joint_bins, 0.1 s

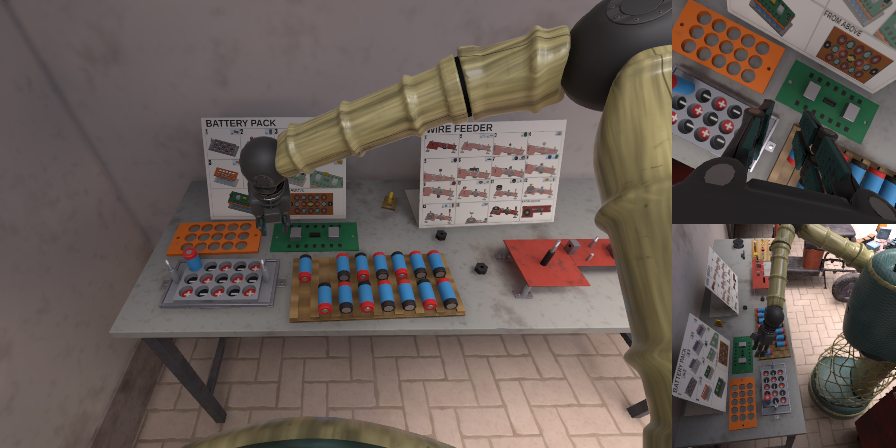R joints 116 1 66 104 89 55 79, 637 279 155, 31 19 -93, 43 -90 -4, 36. Torso joints 633. Base. Camera 132 16 666, 71 16 -69, 21 -98 0

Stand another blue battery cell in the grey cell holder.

123 130 129 118 148 141 116 82 128 128 128 128
